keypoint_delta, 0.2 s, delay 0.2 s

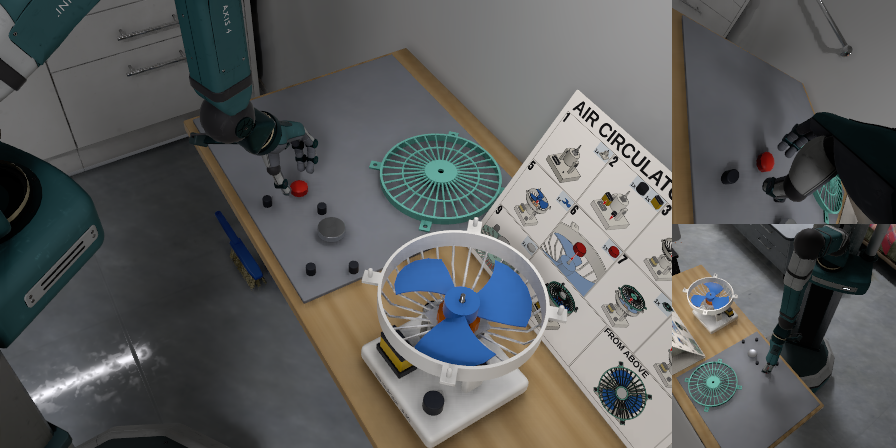R -75 870 878, 19 98 -10, 47 -1 88, 44, tips 15 18 124, 21 76 125, 4 76 125. Base. Camera 926, -1 75 66, 100 1 0

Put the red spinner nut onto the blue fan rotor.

R501527510503500504498500496t500500500i500500500m500500500 B500500500
